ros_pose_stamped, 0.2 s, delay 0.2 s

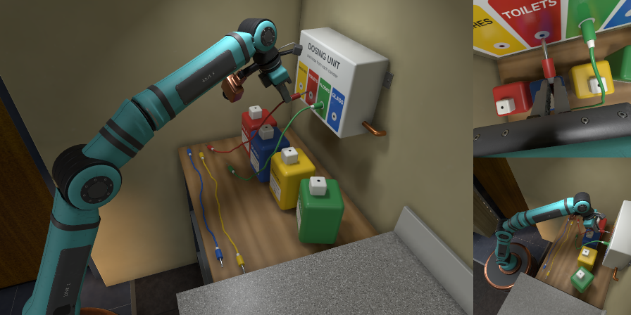R 941 83 1166, 44 -12 -89, -27 -96 -1, 8. Camera 340 -596 1630, 41 67 -61, 84 -53 -2
pose: {position: {x: 0.9411, y: 0.0828, z: 1.1664}, orientation: {x: 0.964, y: -0.131, z: 0.231, w: 0.029}}
gripper: {position: 0.0078}

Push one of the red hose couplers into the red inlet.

pose: {position: {x: 0.9576, y: 0.0781, z: 1.1652}, orientation: {x: 0.967, y: -0.131, z: 0.218, w: 0.028}}
gripper: {position: 0.0001}
